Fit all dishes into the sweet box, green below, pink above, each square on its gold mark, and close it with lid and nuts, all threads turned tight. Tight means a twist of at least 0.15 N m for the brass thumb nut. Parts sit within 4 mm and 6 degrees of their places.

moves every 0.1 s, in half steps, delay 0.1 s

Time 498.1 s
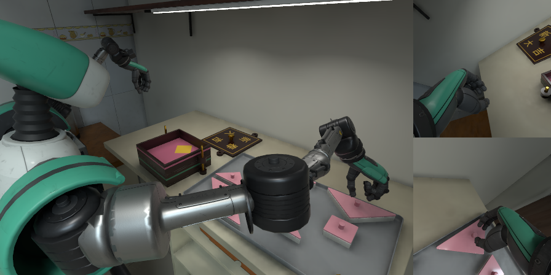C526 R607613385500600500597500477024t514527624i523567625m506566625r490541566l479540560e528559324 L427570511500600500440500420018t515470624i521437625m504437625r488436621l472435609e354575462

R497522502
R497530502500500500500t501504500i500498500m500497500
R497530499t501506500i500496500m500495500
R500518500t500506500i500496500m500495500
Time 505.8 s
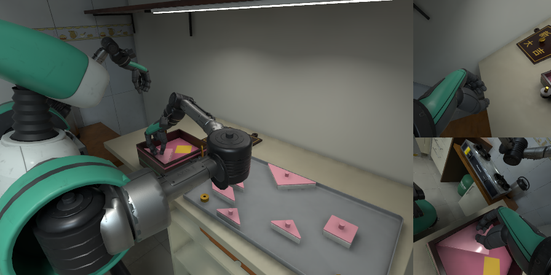C526 R454608442501600506404499528007t515534625i524556625m507557626r490542558l478541552e512565360 L427570511500600500440500420018t515470624i521437625m504437625r488436621l472435609e354575462

Rt500497500i500504500m500503500
Rt500494500i500508500m500507500r500500501l500500501
Rt500494500i500508500m500505499r500498503l500500503
Rt499494500r500497504l500499503
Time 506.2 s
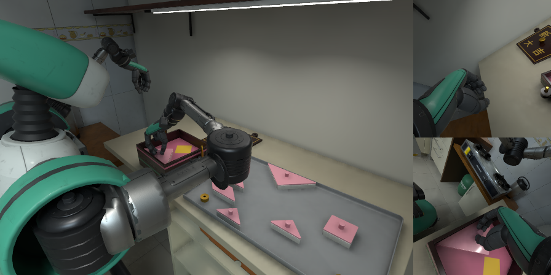C526 R454608442501600505404499528015t516532624i524561625m506562626r490542558l478541553e512565360 L427570511500600500440500420018t515470624i521437625m504437625r488436621l472435609e354575462

Rt499495501i500504501r500499505l500500503
R502502499t499498500i500501500r500500506l501499505
R502492499t500503500m500499500r500501504l501499503
R506478499500502500500t501508498i500498499m500497499r500501499l501499500
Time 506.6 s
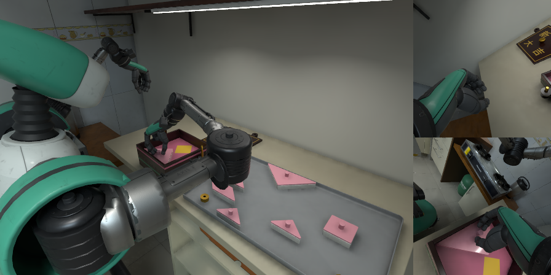C526 R454608442501600505404499528021t515529624i523565625m506564625r490540565l478540558e512565360 L427570511500600500440500420018t515470624i521437625m504437625r488436621l472435609e354575462

R521452497500506500500t501508499r500500497l501500497
R542432492498512501500r500500498l501500498
R574430487498520501500t500499500m500501500e526462462
R599440484498528501500t499494501i500502501m500503501r500500502l500500502
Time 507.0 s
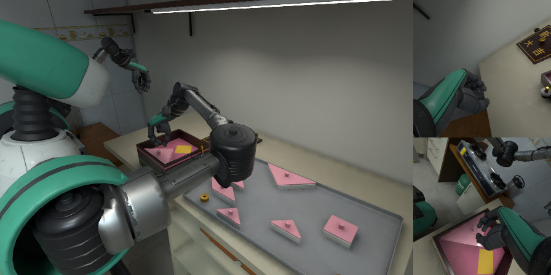C526 R460597441501600505406499534011t516536623i523563624m506561624r490540563l479539557e514562358 L427570511500600500440500420018t515470624i521437625m504437625r488436621l472435609e354575462

R619462482498532501500t499491501i500503501m500505501
R629484479497534499500r500500502
R633502478497536499500t500496501l500500502e534500434
R631510479498536501500r500500501e528502437
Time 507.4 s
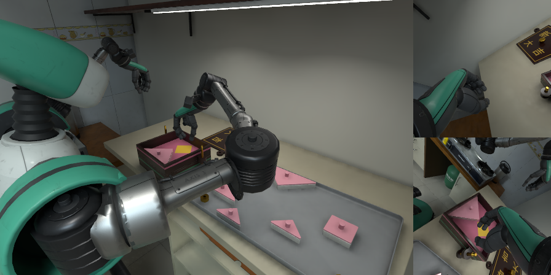C526 R485591436501600503416499555023t515528624i523566625m506566625r490540565l479539559e521558345 L427570511500600500440500420018t515470624i521437625m504437625r488436621l472435609e354575462

R632520481498538501500e522508443
R631528479497536499500e518512451
R633536478499536498500e515514454
R631540479499536498500e511516463
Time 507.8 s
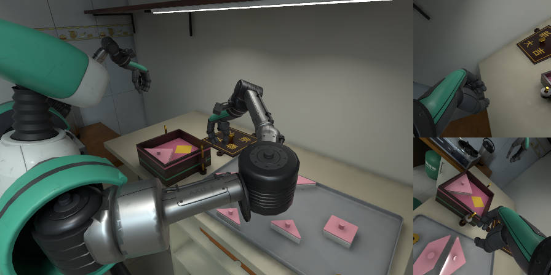C526 R513596431501600502434499575024t515527625i523566625m506566625r490540566l479539560e526559333 L427570511500600500440500420018t515470624i521437625m504437625r488436621l472435609e354575462

R632540481498536501500e507516473
R631538479498536501500e505514481
R631542479498536501500e502516487
R630538480499536498500
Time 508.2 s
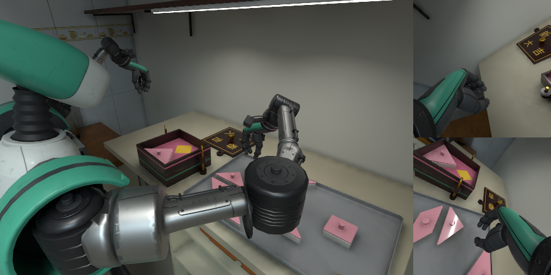C526 R540604426500600501456499590024t515527625i523566625m506566625r490540566l479539560e528563327 L427570511500600500441500420018t515470624i521437625m504437625r488436621l472435609e354575462

R616534481499532498500
R598528485500526500500
R568520490500518500500
R539512496499512498500
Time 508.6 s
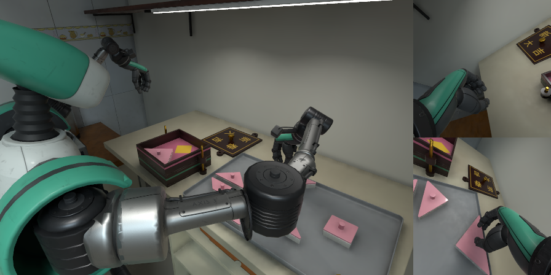C526 R564611422499600500477500597024t515527625i523566625m506566625r490540566l479539560e528566328 L427570511500600500440500420018t515470624i521437625m504437625r488436621l472435609e354575462

R518504499
hold
hold
hold
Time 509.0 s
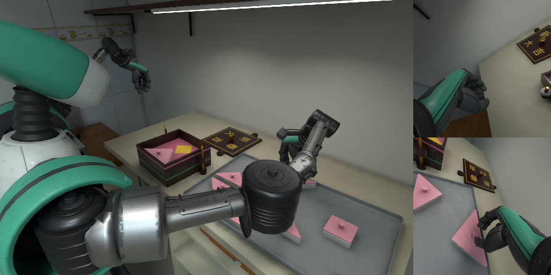C526 R567612421500600500480500598024t515527625i523566625m506566625r490540566l479539560e527567330 L427570511500600500440500420018t515470624i521437625m504437625r488436621l472435609e354575462

hold
R499504498
R498512497
R499524498
R500532500t500504500i500498500m500497500
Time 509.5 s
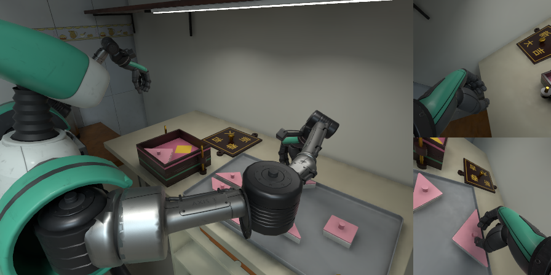C526 R567614421500600500480500598024t515527625i523566625m506566625r490540566l479539560e527567330 L427570511500600500440500420018t515470624i521437625m504437625r488436621l472435609e354575462

R500530500t500506500i500496500m500495500
R499520498t500506500i500496500
Rt500505500i500496500m500495500
Rt500505500i500496500m500495500
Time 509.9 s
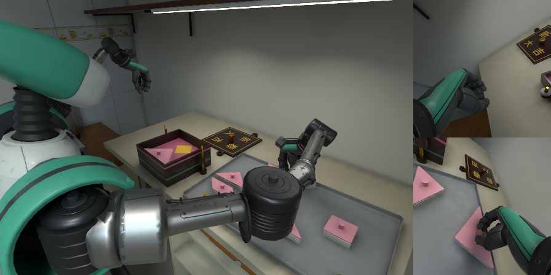C526 R567619421500600500480500598015t515532625i523562625m506562625r490540566l479539560e527570330 L427570511500600500440500420018t515470624i521437625m504437625r488436621l472435609e354575462

R500500500t500505500i500495500m500495500
Rt500500499i500495500m500499500
Rt500500499i500495500
Rt500506498i500499499m500497499l500500499
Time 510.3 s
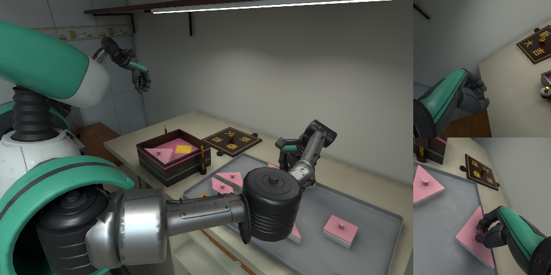C526 R567620421500600500480500598009t515534625i524558626m507558626r490540566l479539560e527570330 L427570511500600500440500420018t515470624i521437625m504437625r488436621l472435609e354575462

Rt501511497i499499498m500495498r500501498l500500498
Rt501509498i499500499m500497499r500500497l501500497
Rt500507499r500500497
Rt500506499i500497500m499496499r500500497l501500498
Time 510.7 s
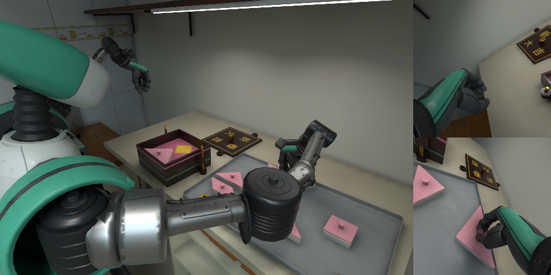C526 R567620421500600500480500598007t515536624i523558625m507558626r490540564l479539558e527570330 L427570511500600500440500420018t515470624i521437625m504437625r488436621l472435609e354575462

R498496501l500500498 L500496500
R500486500 L500482500
R498470501502502499500m500496498r500501498l500501498e501482495 L499468498
R487446501502508499500e507468484
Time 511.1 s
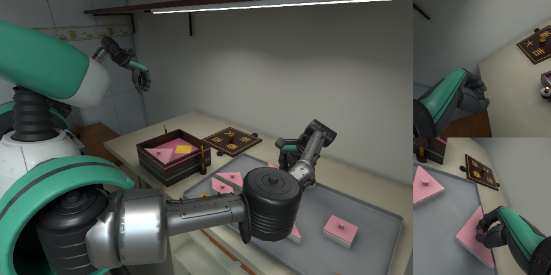C526 R567619421500600500480500598007t515536625i524558626m506558626r490540561l479539555e527570330 L427569511500600500441500420018t515470624i521437625m504437625r488436621l472435609e355575462

R470422504500514500500e505460469 L496496498
R441410509500530500500t500507498i499497499r500501499e508454458 L495518499
R415406517500544500500t500508498m500496498r500501498l500500499e503442454 L496526500500498500500
R392408521501556502500 L497520499
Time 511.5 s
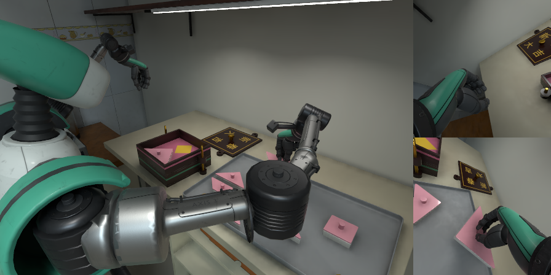C526 R561605422501600500492500600006t515536625i524557626m506558626r490541560l479541554e528562324 L427567511500600500441500420018t515470624i521437625m504437625r488436621l472435609e356574462

R379416522501562502500l500501499
R369432525501566502500
R365448527499570503500e477432536
R364470528499574503500e466430566
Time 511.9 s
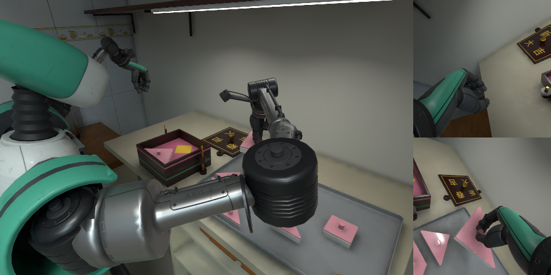C526 R537588427501600501534499594006t515537625i524557626m506558626r490542558l478541553e527549320 L427570511500600500441500419018t515470624i521437625m504437625r488436621l472435609e354575462

R362486529501574502500e457438585
R362496529500572500500e443446605
R364498528498572501500e427454617
R365502527498572501500e411464621
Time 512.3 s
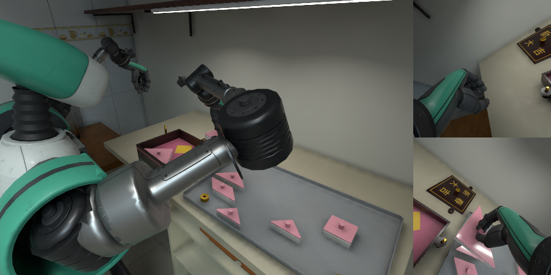C526 R509584434500600501576499564006t515537625i524557626m506558626r490542558l478541553e519536336 L427570511500600500441500419018t515470624i521437625m504437625r488436621l472435609e354575462

R372510526498568501500e403482616
R392526521498556501500
R417546516498544501500
R451548508501528502500e470542552
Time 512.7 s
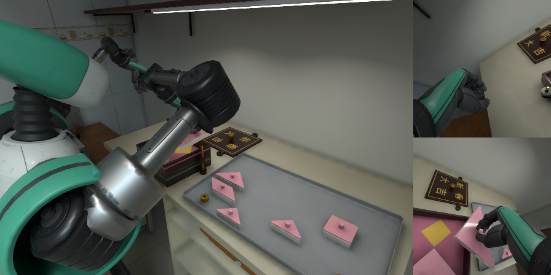C526 R483587440500600501597499523006t515537625i524557626m506558626r490542558l478541553e501531360 L426570511500600500441500419018t515470624i521437625m504437625r488436621l472435609e354575462

R479538503501512502500e497550532
R494520501e505534516
R497508499500500500500
hold
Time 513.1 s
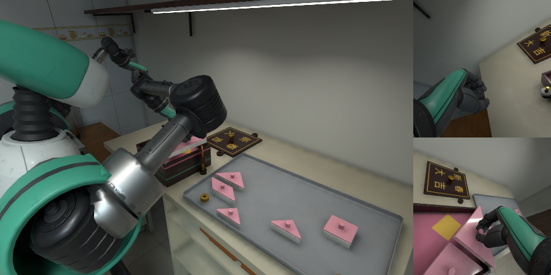C526 R476595441500600501600500510006t515537625i524557626m506558626r490542558l478541553e497540367 L427570511500600500441500419018t515470624i521437625m504437625r488436621l472435609e354575462

hold
hold
Ri499496498r499501499l500500499
hold
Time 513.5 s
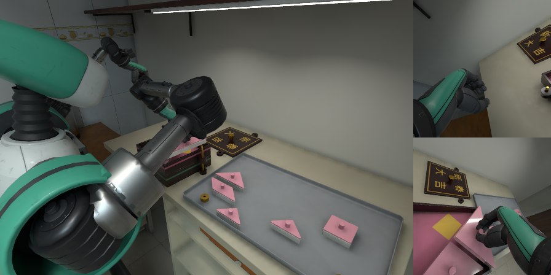C526 R476595441500600501600500510006t515537625i524557626m506558626r490542558l478541553e497540368 L427570511500600500441500419018t515470624i521437625m504437625r488436621l472435609e354575462

hold
R497506499498502497500
R496516500496502493500e492518514
R498522501e498524513
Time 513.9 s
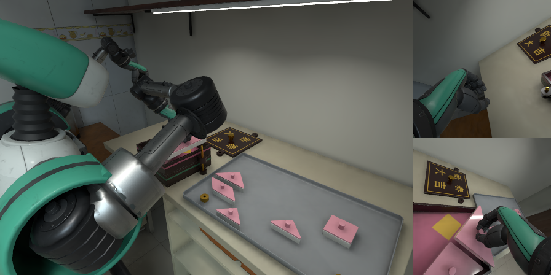C526 R476596441501600500600499509006t515537625i523557625m506558626r490543557l478541552e497540368 L427570511500600500441500419018t515470624i521437625m504437625r488436621l472435609e354575462

R503524501e504524507
R506520499e508520502
R505520497
R502522496
